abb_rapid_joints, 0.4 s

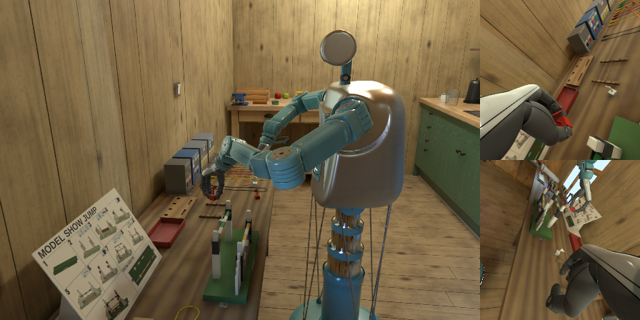R joints 71 68 -95 127 58 -38 12, 370 -192 163, 0 0 -100, 58 82 0, 12, tips 18 28 106, 17 66 108, 7 43 74. L joints 68 48 -75 108 50 -60 37, 510 174 206, -1 2 -100, -90 43 1, 17, tips 15 -30 124, 20 -62 125, 5 -62 125. Torso joints 365. Base. Camera 242 1380 725, 13 -94 -30, -99 -14 -1
T_ROB_R: MoveAbsJ [70.7,67.7,-94.7,126.6,58.1,-38.0,12.4], vmax, fine, tool0;
T_ROB_R: g_MoveTo 11.9;
T_ROB_R: Set_thumb [17.8,27.8,106.5];
T_ROB_R: Set_index [17.4,66.4,107.9];
T_ROB_R: Set_middle [6.6,43.0,74.1];
T_ROB_L: MoveAbsJ [67.8,48.5,-74.9,108.2,49.9,-60.4,37.1], vmax, fine, tool0;
T_ROB_L: g_MoveTo 17.1;
T_ROB_L: Set_thumb [15.0,-29.8,124.2];
T_ROB_L: Set_index [20.5,-61.5,125.2];
T_ROB_L: Set_middle [4.6,-62.3,125.3];
Set_torso [365.5];
Set_base [0.0,0.0,0.0];

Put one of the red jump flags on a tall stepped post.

T_ROB_R: g_MoveTo 12.2;
T_ROB_R: Set_thumb [17.8,28.0,106.3];
T_ROB_R: Set_index [18.0,66.2,107.9];
T_ROB_R: Set_middle [6.5,43.1,74.3];
T_ROB_L: MoveAbsJ [66.0,46.6,-73.5,122.1,36.7,-84.2,68.1], vmax, fine, tool0;
T_ROB_L: g_MoveTo 2.4;
T_ROB_L: Set_thumb [17.0,-45.8,119.3];
T_ROB_L: Set_index [20.1,-51.6,121.8];
T_ROB_L: Set_middle [4.0,-58.1,123.8];
